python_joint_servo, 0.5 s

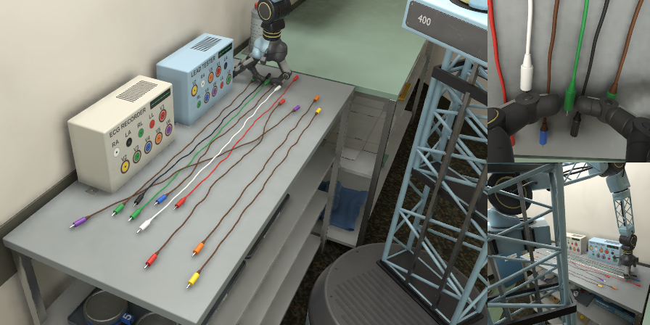R joints 76 70 -5 94 0 11 -28, 164 -674 6, -6 -11 -99, 66 -75 5, 16, tips 0 -21 157, 30 125 157, 0 18 160, -30 125 157. Torso joints 756. Base. Camera 1052 678 790, -42 -70 -57, -87 49 4
arm.servo_j([1.322, 1.215, -0.084, 1.642, 0.002, 0.191, -0.491])
arm.gripper.move(0.016)
arm.move_thumb(0.000, -0.021, 0.157)
arm.move_index(0.030, 0.125, 0.157)
arm.move_middle(0.000, 0.018, 0.160)
arm.move_ring(-0.030, 0.125, 0.157)
torso.move(0.756)
base.move(0.000, 0.000, 0.000)

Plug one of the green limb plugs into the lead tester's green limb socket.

arm.servo_j([1.296, 1.222, -0.088, 1.648, 0.011, 0.180, -0.474])
arm.move_thumb(0.000, -0.020, 0.158)
arm.move_index(0.030, 0.126, 0.156)
arm.move_middle(0.000, 0.019, 0.160)
arm.move_ring(-0.030, 0.126, 0.156)
